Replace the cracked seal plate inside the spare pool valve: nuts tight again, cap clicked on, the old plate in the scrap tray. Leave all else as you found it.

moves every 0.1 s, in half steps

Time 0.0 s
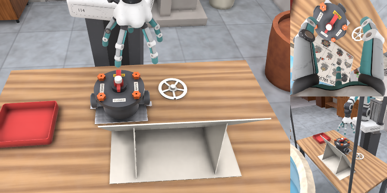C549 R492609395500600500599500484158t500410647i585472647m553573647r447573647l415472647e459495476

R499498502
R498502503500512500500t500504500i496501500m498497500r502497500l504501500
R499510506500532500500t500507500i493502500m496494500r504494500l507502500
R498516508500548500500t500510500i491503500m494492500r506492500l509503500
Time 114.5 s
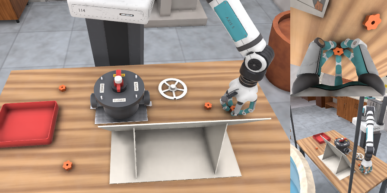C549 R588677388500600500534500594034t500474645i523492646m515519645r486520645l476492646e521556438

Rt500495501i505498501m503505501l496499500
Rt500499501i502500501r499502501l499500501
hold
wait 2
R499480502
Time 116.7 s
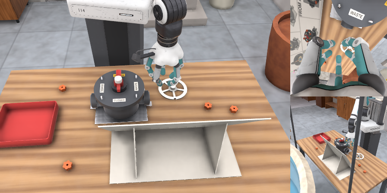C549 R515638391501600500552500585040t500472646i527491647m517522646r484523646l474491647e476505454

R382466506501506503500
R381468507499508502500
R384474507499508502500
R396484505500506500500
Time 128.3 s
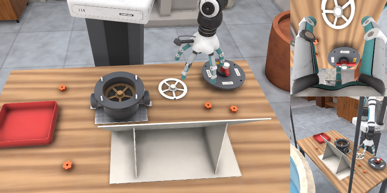C549 R552650419501600500573500568158t500410646i585472646m552572646r448572646l415472646e497512459

R418476474501510503500t500505501i490503501m494492501r506492501l510503501
R419478472499510502500t500504500i491503500m494492500r506492500l509503500
R418480474499510502500t500504500i491503500m494492500r506493500l509503500
R416480473500510500500t500506500i491503500m494491500r506492500l510503500
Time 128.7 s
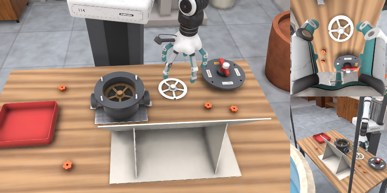C549 R534645413500600500578500563141t500416647i573476647m544561647r455562647l427476647e487506459

R416482473500510500500t500508500i490503500m494491500r506492500l510503500
R417482471499510502500t500510500i490503500m493491500r506491500l511503500
R419484472499510502500t500510500i489503500m493491500r507491500l511504500
R418486474499510502500t500510500i489504500m493491500r507491500l511504500
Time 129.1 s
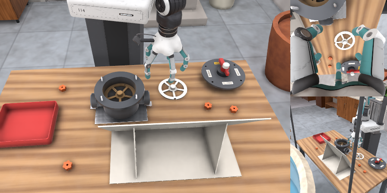C549 R517642407501600500582500557115t500428647i561480646m536550647r463551647l440481647e477503460

R416486473500510500500t500509500i489504500m493491500r507491500l511504500
R416486473500510500500t500509500i489504500m493491500r507491500l511504500
R416488473499510502500t500509500i489504500m493490500r507490500l511503500
R416490473499510502500t500510500i489503500m493490500r507490500l511503500
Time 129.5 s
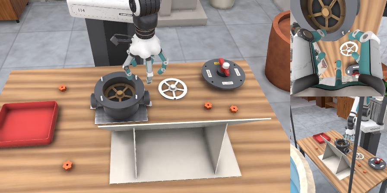C549 R499640400501600500586500551090t500440647i548485647m528539647r471540647l453485647e469500460

R416494473499510502500t500509500i489503500m493490500r507490500l512504500
R416498473499510502500t500510500i489503500m493490500r507490500l512504500
R419504475499510502500t500510500i489504500m493490500r507490500l512504500
R429510478502510501500t500511500i489504500m493490500r507490500l511504500
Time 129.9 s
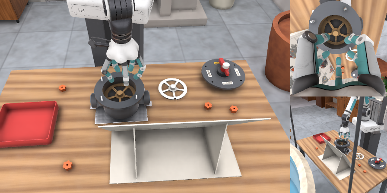C549 R484640395501600500589500545066t500451647i537488647m521529647r478530647l465489647e463500459

R454520486t500511500i489504500m496495500r504494500l507502500
R478524494499504502500t500511500i495502500m496495500r503495500l506502500
R493514500t500511500i495502500r503496500l504501500
Rt500511500i497501500
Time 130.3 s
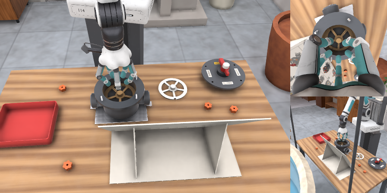C549 R478644393500600500591500542044t500466647i527491647m516522647r483523647l473491647e462502455

Rt500503499i494502498m497495498r504495498l506502498
R499498502t500512495i482506491m489485491r511485491l518506491
R499502502t500503500i500499500m500501500r500501500l500500499
R499514502t500504499i497501499m498498499r502497499l503501499
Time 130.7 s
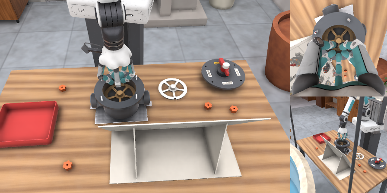C549 R478644393500600500591500542026t500475645i518494643m511515644r489516644l482494643e462502455

R499526502t500509496i490503495m494492494r506492494l509503495
R499536502t500499501i505498502m504505502r496505502l494498503
R499542502
R499546502
